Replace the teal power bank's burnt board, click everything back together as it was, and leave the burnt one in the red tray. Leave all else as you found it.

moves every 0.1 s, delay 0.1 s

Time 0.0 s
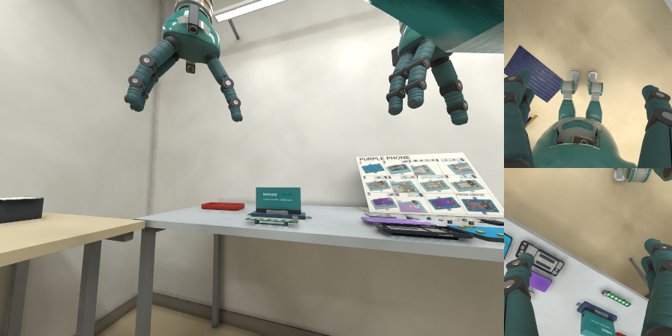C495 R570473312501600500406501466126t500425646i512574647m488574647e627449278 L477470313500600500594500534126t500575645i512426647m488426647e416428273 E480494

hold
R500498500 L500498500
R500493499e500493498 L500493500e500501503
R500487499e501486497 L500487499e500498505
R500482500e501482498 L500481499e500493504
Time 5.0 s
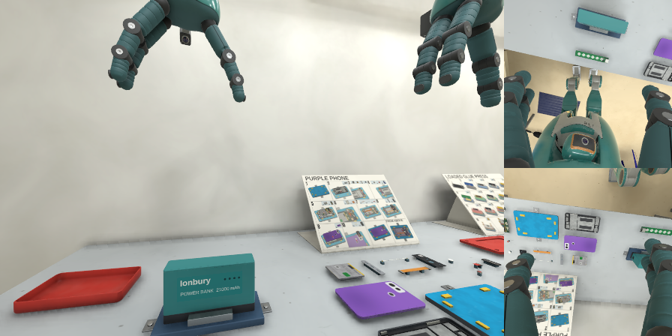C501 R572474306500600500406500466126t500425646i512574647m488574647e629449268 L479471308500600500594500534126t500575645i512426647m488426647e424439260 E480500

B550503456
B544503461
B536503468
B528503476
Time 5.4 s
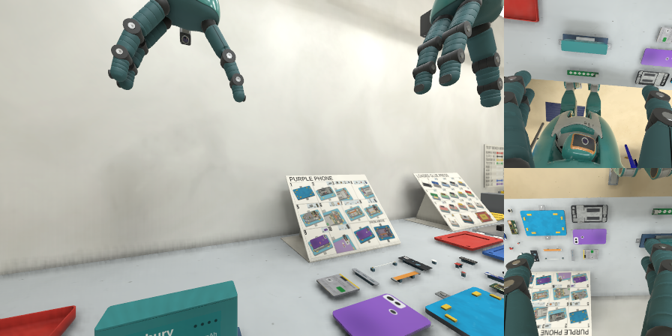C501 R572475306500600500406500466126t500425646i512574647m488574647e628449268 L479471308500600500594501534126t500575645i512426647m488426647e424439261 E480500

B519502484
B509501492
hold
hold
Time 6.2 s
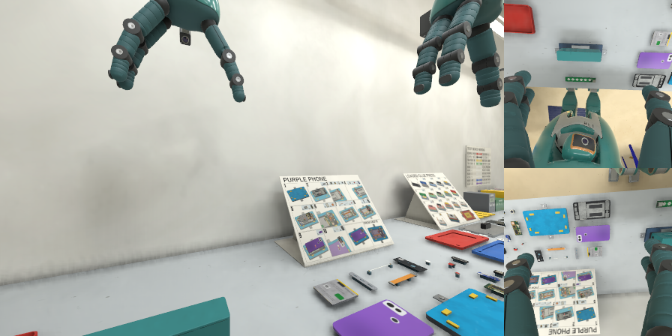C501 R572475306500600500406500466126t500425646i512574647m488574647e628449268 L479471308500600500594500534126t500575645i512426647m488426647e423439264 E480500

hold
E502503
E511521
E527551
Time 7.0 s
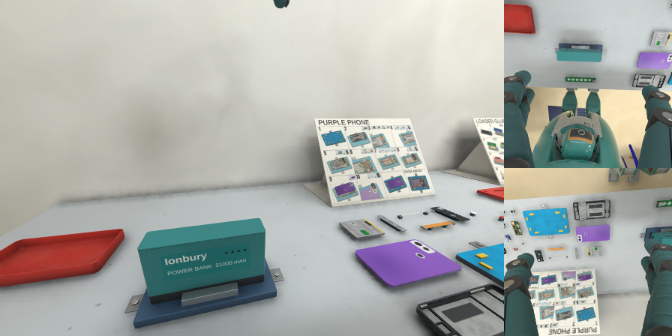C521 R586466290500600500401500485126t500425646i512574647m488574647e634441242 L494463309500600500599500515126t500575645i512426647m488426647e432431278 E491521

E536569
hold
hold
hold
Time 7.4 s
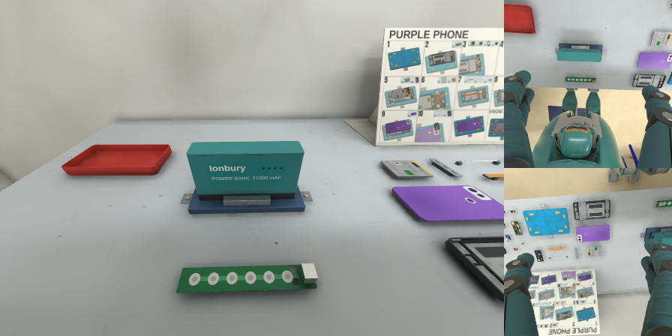C538 R595459278500600500400500500126t500425646i512574647m488574647e634434223 L507456311500600500600500500126t500575645i512426647m488426647e441424289 E500538

hold
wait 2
R499503501500498500500t500501500i500499500m500499500 L500503500500498500500t500498500i500502500m500502500
R497507502500495500500t500510500i500490500m500490500 L499507499500495500500t500490500i500510500m500510500e497497499
R494513503500490500500t500512500i500488500m500488500 L498514498500490500500t500488500i500512500m500512500e491497498
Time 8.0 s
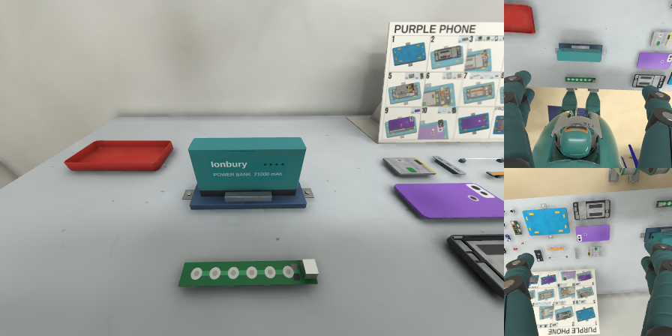C539 R595459277500600500400500500126t500425646i512573647m488573647e634434222 L508456311500600500600500500126t500575646i512427647m488427647e441424289 E500538

R491517504500486500500t500511499i500489499m500489499 L497519498500486500500t500489500i500511500m500511500e490499499
R489521505500483500500t500508499i500490499m500490499 L496524498499483500500t500492500i500511500m500511500
R489522506501482500500t500506500i500489500m500489500 L497524497499482500500t500494500i500511500m500511500
R489523506501482501500t500506500i500488500m500488500 L497525497499482501500t500495500i500511500m500511500
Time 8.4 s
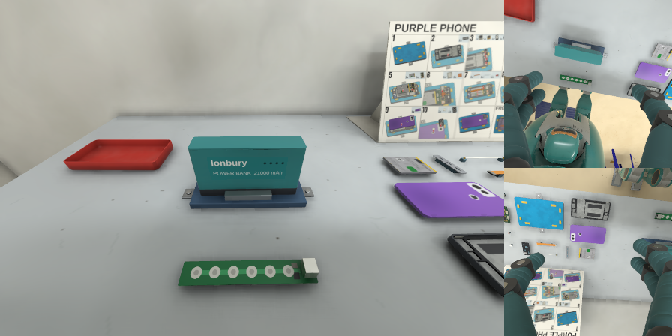C539 R591466279500600499402500480103t500439645i512559647m488559647e634434223 L507464310499600500598501520103t500561646i512441647m488441647e437423289 E500538

R488523506500481501500t500506500i500488500m500488500 L496525497500482501500t500494500i500511500m500511500
R488524506500481500500t500507500i500488500m500488500 L496526497500481500500t500493500i500511500m500511500
R488524506500481500500t500508500i500488500m500488500e497499506 L496526497499481500500t500492500i500511500m500511500
R488523506501482500500t500509500i500488500m500488500e496497505 L496525497499481500500t500492500i500512500m500512500
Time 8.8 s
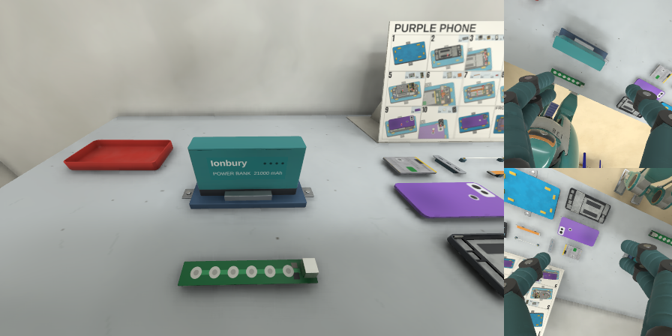C539 R586476282500600500411500454081t500447646i512545646m488545646e634435226 L505475308499600499589501546082t500554646i512455647m488455647e433427291 E500538

R489522506501482500500t500509500i500488500m500488500e496497506 L497525497500481500500t500491500i500505500m500505500
R489523506500482500500t500509500i500494500m500494500e497499508 L497527497500482501500t500491500i500505500m500505500
R489524506500482501500t500509500i500495500m500495500e496499509 L496525497499482501500t500491500i500504500m500504500
R489524506500482501500t500511500i500496500m500496500e496497509 L497524497499482500500t500490500e494514504
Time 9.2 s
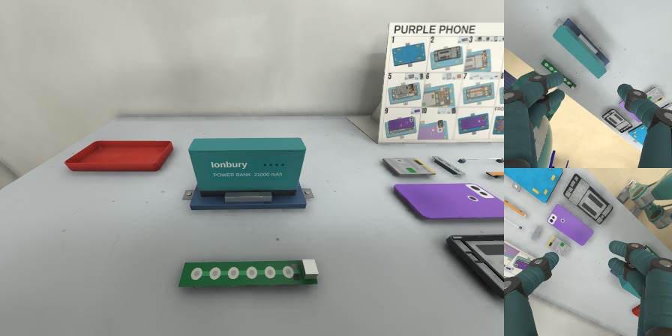C539 R581487284500600500428500431058t500457646i512532647m488532647e633434229 L503487307499600498572502569062t500543646i512464647m488464647e431431292 E500538

R489523506501482500500i500499500m500499500 L496525497500482500500t500493499i500508499m500508499
R489523506501481500500t500508499i500492499m500492499 L496526497500481500500t500497500i500501500m500501500
R488523505500481500500t500503500i500498500m500498500 L496525498499481500500t500499500
R488523505500482500500t500507499i500495499m500495499 L497525497499482500500t500499500
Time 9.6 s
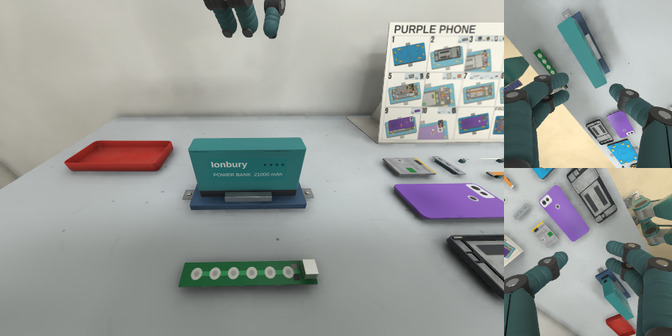C539 R577497287500600500450500414043t500468645i512528647m488528647e631433234 L502498306499600497550503586047t500534646i512470647m488470647e429436293 E500538

R489523506501482500500t500502500i500502500m500502500 L497526497500482501500
R489523506501482501500 L497525497500481501500
R489522506501482501500e490495514 L497525497499482500500
R490521506500483500500e490495515 L497524497499483500500
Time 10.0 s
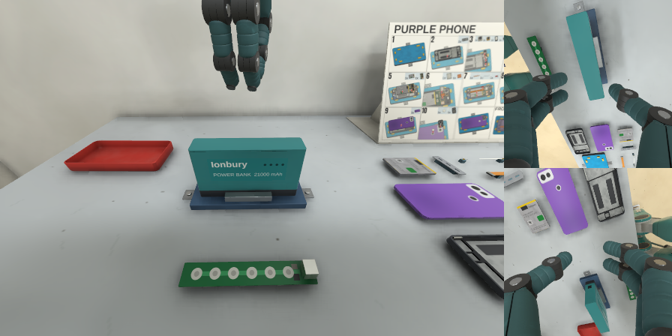C539 R571507289500600500476500403037t500472645i512526646m488526646e627433240 L500509305499600496524504597049t500534646i512468647m488468647e427441294 E500538

R490519505501485500500e489497515 L496521497500484500500
R493515503501489500500e492499511 L497515498500489500500
R496508502500493500500e496501507 L499510499500493500500
R498503501500497500500e500501502 L500504500
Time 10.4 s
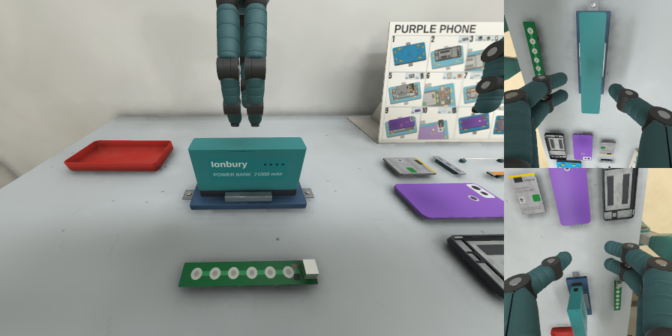C539 R568515291500600500498500400039t500472645i512527646m488527646e623431246 L499517303500600495502505600049t500534646i512468647m488468647e426444295 E500538

hold
hold
hold
L500504500
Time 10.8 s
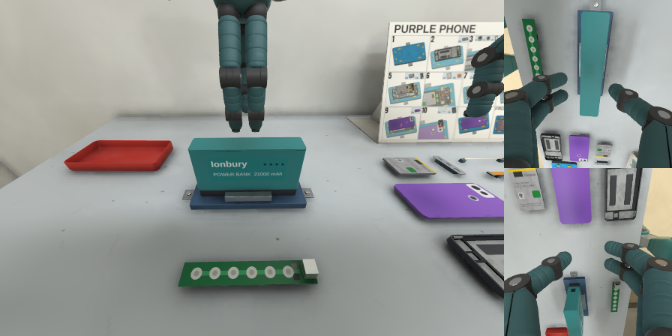C539 R567516291500600500501500400039t500472645i512527646m488527646e623431247 L499519303500600496499504600049t500534646i512468647m488468647e426445295 E500538

L501510501
L502519501
L502527501
L501531501
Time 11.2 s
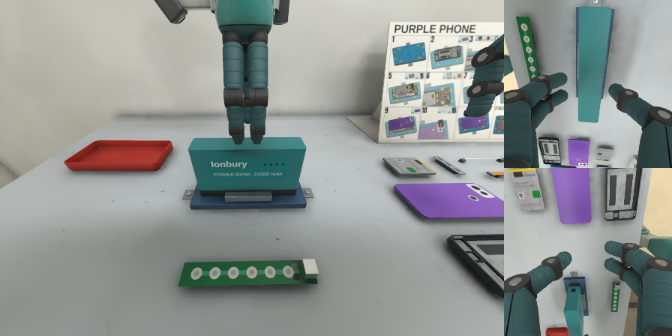C539 R567516291500600500500500400039t500472645i512527646m488527646e623431247 L500524304500600496500504600049t500534646i512468647m488468647e427447295 E500538

L501529501t500496500i500505500m500505500
L500522501t500495500i500506500m500506500
L501514500500500500500t500495500
Lt500495500i500506500m500506500
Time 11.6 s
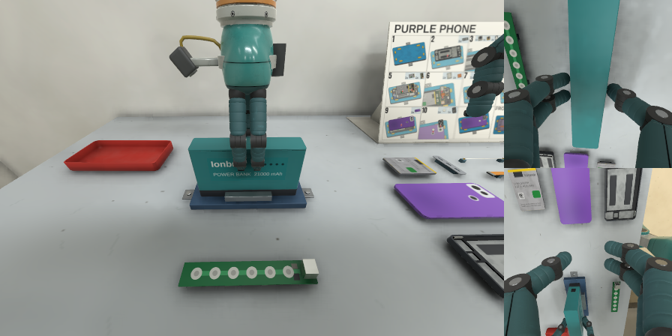C539 R567516291500600500500500400039t500472645i512527646m488527646e623431247 L500535304500600495500505600041t500530646i512472647m488472647e429454296 E500538

L500502500t500494500i500506500m500506500
Lt500498500i500506500m500506500
Lt500500499i500502500m500502500
Lt500487496i500510497m500509497
Lt500474490i500518493m500518493
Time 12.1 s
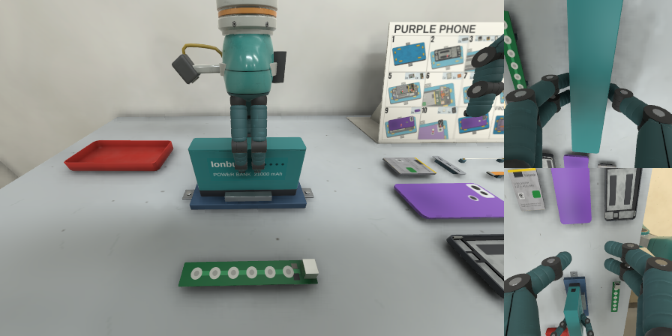C539 R567516291500600500500500400039t500472645i512527646m488527646e623431247 L500536304500600495500505600031t500526645i512478647m488478647e429455297 E500538

Lt500466484i500525489m500525489
hold
L500499500i500525490m500525490
L500496500t500468485
L500493500
L500489500
L500485500
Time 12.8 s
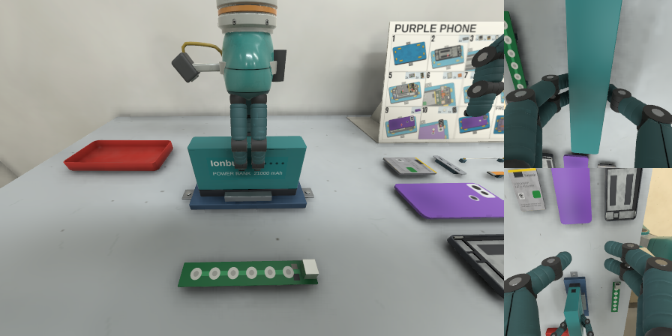C539 R567516291500600500500500400039t500472645i512527646m488527646e623431247 L500535304500600495499505600029t500525645i512478646m488478646e429455297 E500538

L500490499
L500493500
L500496500
L500498500
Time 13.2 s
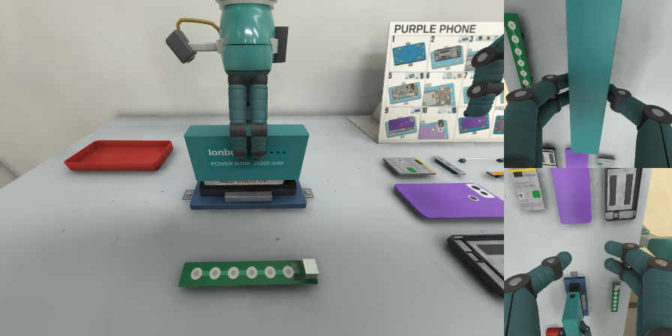C539 R567516291500600500500500400039t500472645i512527646m488527646e623431247 L500531304500600495499505600029t500525645i512478646m488478646e428453296 E500538

hold
hold
L500494500
L500486500e500489499
L500474500e499482497
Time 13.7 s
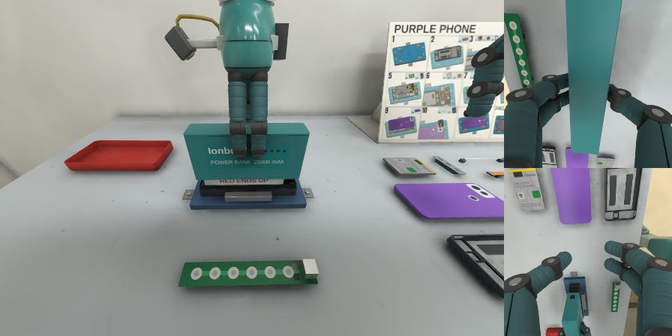C539 R567516291500600500500500400039t500472645i512527646m488527646e623431247 L500530304500600495500505600029t500525645i512478646m488478646e428452296 E500538

L499463499
L494457497
L485460494
L472474488
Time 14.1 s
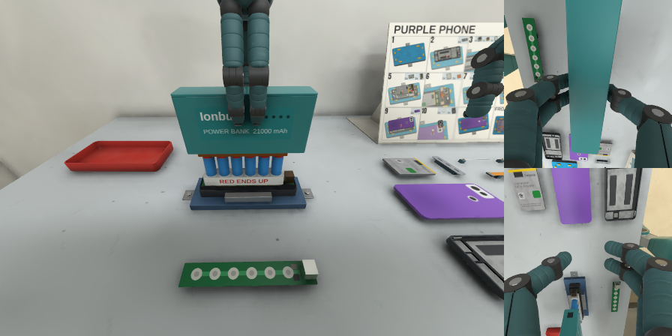C539 R567517291500600500500500400039t500472645i512527646m488527646e623431247 L499516304500600496500504600029t500525645i512478646m488478646e426443294 E500538

R499500501 L459492482
R494500501 L453502479
R486501502 L453505479
R474502505499499500500 L453505479e457497475
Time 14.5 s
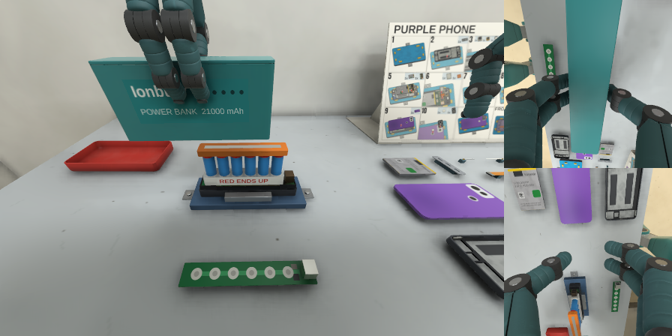C539 R566517292500600500500500400039t500472645i512527646m488527646e622431248 L483510297500600496500504600029t500525645i512478646m488478646e410439288 E500538

R465502507 L455506480
R464502507 L463508483
R469502506 L472510487499500501500
R473502505499500500500e483506520 L478511490
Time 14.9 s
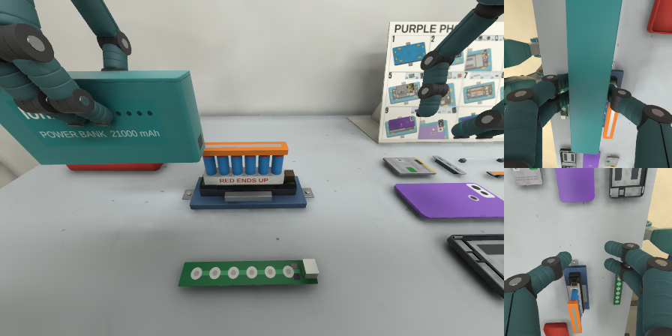C539 R553517294500600499501499400039t500472645i512527646m488527646e612428258 L464512289501600496500504600029t500525645i512478646m488478646e392439277 E500538

R476502505 L481514491
R486502503e504536514 L486519493e492505493
R494499502e511534506 L490524496e494507497
L493526497e497514500
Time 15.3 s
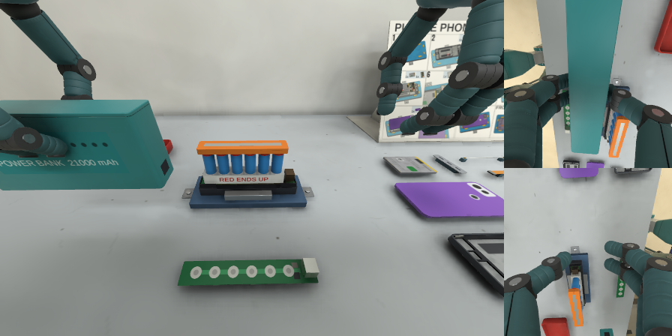C539 R543517296500600498502498400039t500472645i512527646m488527646e608434266 L456518285500600495499505600029t500525645i512478646m488478646e385441272 E500538

L495517498
L497509498
hold
hold
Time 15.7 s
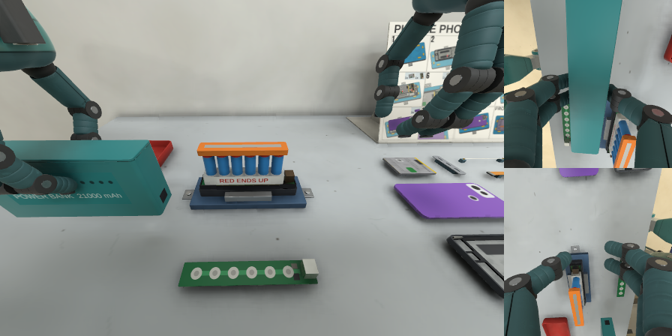C539 R543518296500600498501498400039t500472645i512527646m488527646e609439266 L454527284500600495499505600029t500525645i512478646m488478646e384445272 E500538

L500497500t500471488i500523491m500523491
R500500500500501500500e502504500 L500495500t500486496i500511497m500511497
Re502504500 L500496500t500501500i500499500m500499500
R500500500 Lt500502500i500498500m500498500
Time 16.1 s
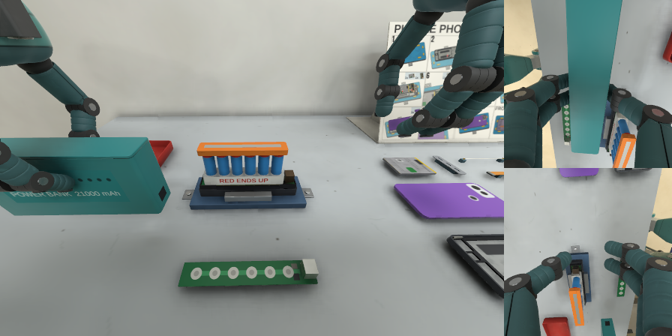C539 R543518296500600498501498400039t500472645i512527646m488527646e609439266 L454525284500600495499505600030t500525645i512478647m488478646e384445271 E500538

Lt500502500i500497500m500497500
Lt500503500i500497500m500497500
Lt500506500i500494500m500494500
Rt500504500i500496500m500496500 Lt500504500
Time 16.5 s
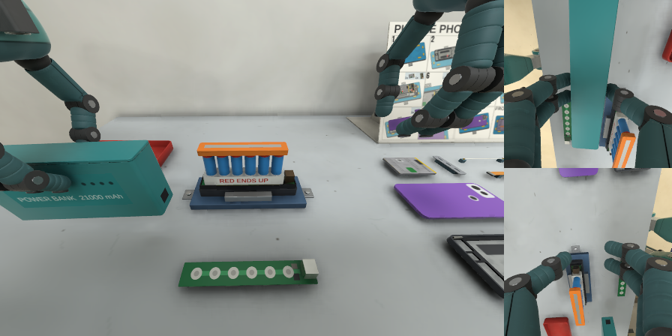C539 R543518296500600498500498400039t500472645i512527646m488527646e609440266 L454525284500600495499505600036t500528645i512475647m488475647e384445271 E500538

Lm500496500
Rt500504500i500496500m500496500
Rt500504500i500496500m500496500
Rt500504500i500496500m500496500
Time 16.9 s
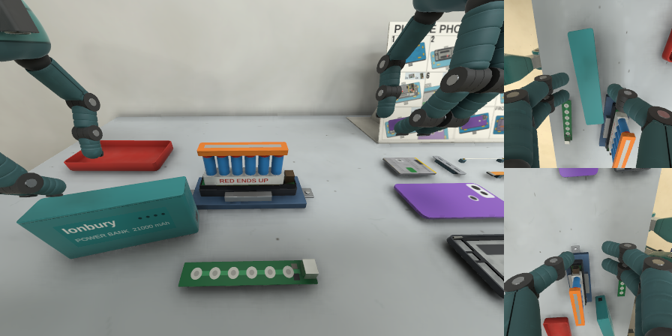C539 R543518296500600498500498400032t500475645i512524646m488524646e609440266 L454525284500600495499505600045t500532645i512470647m488470647e384445271 E500538

Rt500504500i500496500m500496500
Rt500504500i500496500m500496500
Rt500504500i500496500m500496500
Rt500504500i500496500m500496500
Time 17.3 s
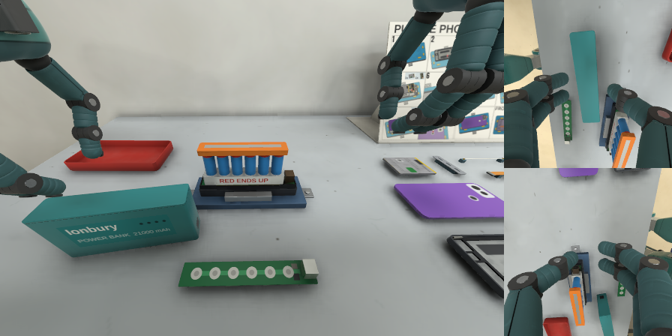C539 R543518296500600498500498400022t500480645i512519646m488519646e609440266 L454525284500600495499505600045t500532645i512469647m488469647e384445271 E500538

Rt500504500i500496500m500496500
Rt500504500i500496500m500496500
Rt500504500i500496500m500496500
Rt500504500i500496500m500496500
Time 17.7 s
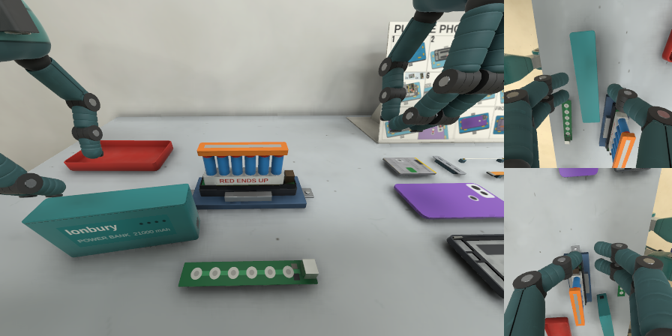C539 R543518296500600498500498400013t500485645i512515646m488515646e609440266 L454525284500600495499505600045t500532645i512469647m488469647e384445271 E500538

Rt500504500i500496500m500496500
Rt500504500i500496500m500496500
Rt500504500i500496500m500496500
Rt500504500i500496500m500496500
